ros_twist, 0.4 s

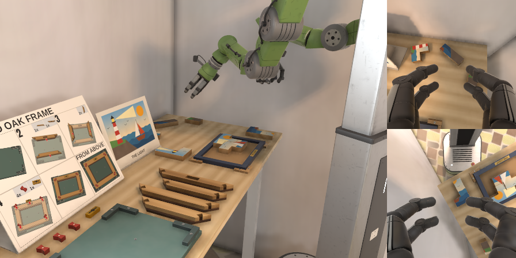R 415 -133 229, -21 0 -98, 0 100 0, 47, tips 18 -33 133, 18 31 131, -18 31 130, -18 -31 130. L 650 105 179, 49 34 -80, 56 -83 -1, 49, tips 18 33 146, 18 -32 147, -18 -32 147, -18 32 147. Base. Camera -581 1079 570, 73 -59 -34, -62 -79 2

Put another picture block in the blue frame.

right_twist: {linear: {x: 0.000, y: -0.001, z: 0.000}, angular: {x: 0.00, y: 0.00, z: 0.00}}
right_gripper: {position: 0.048}
right_thumb: {thumb_x: 0.000, thumb_y: -0.002, thumb_z: -0.009}
right_index: {index_x: 0.000, index_y: 0.014, index_z: 0.004}
right_middle: {middle_x: 0.000, middle_y: 0.014, middle_z: 0.005}
right_ring: {ring_x: 0.000, ring_y: -0.016, ring_z: 0.003}
left_twist: {linear: {x: 0.146, y: -0.116, z: -0.029}, angular: {x: 0.07, y: -0.09, z: -0.32}}
left_gripper: {position: 0.049}
left_thumb: {thumb_x: 0.000, thumb_y: 0.000, thumb_z: 0.000}
left_index: {index_x: 0.000, index_y: 0.000, index_z: 0.000}
left_middle: {middle_x: 0.000, middle_y: 0.000, middle_z: 0.000}
left_ring: {ring_x: 0.000, ring_y: 0.000, ring_z: 0.000}
cmd_vel: {linear: {x: 0.000, y: 0.000}, angular: {z: 0.000}}
